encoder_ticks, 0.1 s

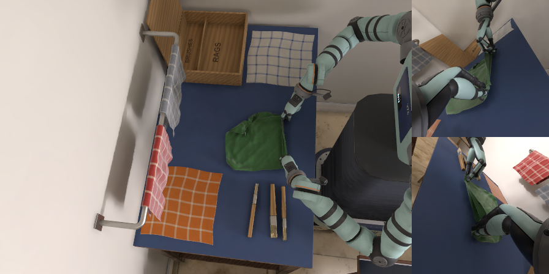R joints 24 41 -40 122 53 -69 29, 402 -83 23, 10 9 -99, 64 75 13, 0, tips 10 38 105, 19 41 105, 1 43 107. L joints 12 32 -21 117 -142 69 136, 404 105 25, 10 -26 -96, -51 81 -27, 0, tips 15 -42 104, 20 -49 107, 3 -36 103. Torso joints 237. Base. Camera 519 560 1364, 13 -37 -92, -99 -12 -9
2324,2510,1589,3440,2648,1263,2382,0,10,38,105,19,41,105,1,43,107,2186,2410,1813,3379,430,2828,3592,0,15,-42,104,20,-49,107,3,-36,103,237,0,0,2048

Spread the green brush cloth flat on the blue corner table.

2302,2493,1580,3469,2587,1213,2428,0,15,57,97,16,29,99,4,33,102,2142,2407,1818,3412,412,2792,3581,0,15,-53,98,16,-28,99,4,-34,103,237,0,0,2048
